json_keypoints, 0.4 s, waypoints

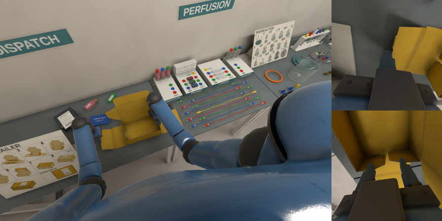R 506 -108 865, 0 -1 -100, 100 -1 0, 59. L 510 271 824, 0 0 -100, 0 -100 0, 0. Base. Camera 92 -21 1668, 49 -17 -86, -33 -94 0
{"right": {"points": [505.6, -107.1, 984.8, 466.2, -107.2, 864.7, 545.6, -108.3, 864.9]}, "left": {"points": [509.7, 270.9, 943.9, 509.5, 261.1, 823.9, 509.6, 281.1, 824.0]}, "base": [0.0, 0.0, 0.000]}

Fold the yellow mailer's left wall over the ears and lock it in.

{"right": {"points": [505.1, -107.4, 978.4, 465.0, -107.3, 858.5, 545.0, -108.2, 858.4]}, "left": {"points": [510.8, 249.0, 973.3, 510.2, 218.3, 853.4, 510.4, 279.2, 853.3]}, "base": [0.1, -0.2, -0.001]}
